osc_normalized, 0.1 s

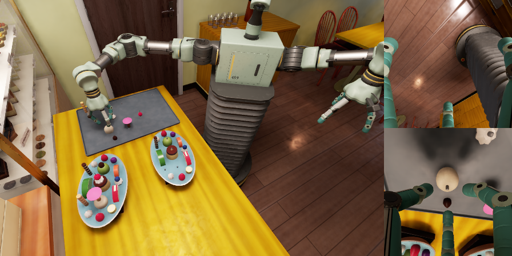R 327 -659 77, 10 10 -99, -29 95 7, 49, tips 0 -33 147, 28 16 147, -28 16 147. L 392 310 311, 0 0 -100, 35 -94 0, 142, tips 0 82 147, 71 -41 147, -71 -41 147. Base. Camera 939 -186 766, -67 -4 -74, -11 99 4

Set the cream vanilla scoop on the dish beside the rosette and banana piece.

[-0.001, 0.001, -0.060, 0.000, 0.000, 0.000, 0.21, 0.000, 0.000, 0.000, 0.000, 0.000, 0.000, 0.000, 0.000, 0.000, 0.000, 0.000, 0.000, 0.000, 0.000, 0.000, -1.00, 0.000, 0.000, 0.000, 0.000, 0.000, 0.000, 0.000, 0.000, 0.000, 0.000, 0.000, 0.000]
